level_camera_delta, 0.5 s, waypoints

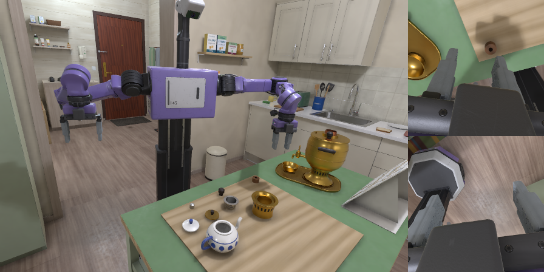R -419 294 730, 0 100 0, -94 0 -34, 94. L 366 343 887, 1 100 0, -99 1 -13, 48. Base. Camera 578, 2 34 94, 100 -6 0

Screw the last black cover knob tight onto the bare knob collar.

R500500500 L321600452500442501500
